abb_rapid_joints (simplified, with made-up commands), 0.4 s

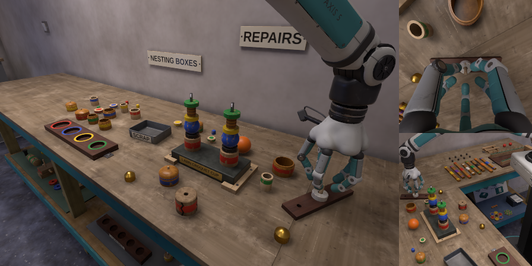R joints 23 67 57 0 56 47, 704 -272 68, -1 1 -100, 33 -94 -1, 39, tips 0 -26 147, 27 -9 146, 17 24 146, -16 22 147, -27 -9 147. Torso joints 786. Base. Camera 232 -396 387, 57 69 -45, 77 -64 -1
MoveAbsJ [23.0,67.3,56.6,0.3,56.4,47.4], v10, fine, tool0;
g_MoveTo 38.7;
Set_thumb [0.0,-25.9,146.9];
Set_index [27.4,-9.1,146.3];
Set_middle [16.8,23.6,146.4];
Set_ring [-16.0,21.9,147.0];
Set_little [-26.8,-8.8,146.5];
Set_torso [786.2];
Set_base [0.0,0.0,0.0];

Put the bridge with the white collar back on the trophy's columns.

MoveAbsJ [23.0,69.1,55.8,0.3,55.4,47.4], v50, fine, tool0;
g_MoveTo 22.6;
Set_thumb [0.0,-16.3,146.9];
Set_index [21.2,-6.4,146.4];
Set_middle [13.4,18.3,146.4];
Set_ring [-10.3,14.1,147.0];
Set_little [-19.6,-6.2,146.5];
Set_base [-0.1,0.0,0.0];
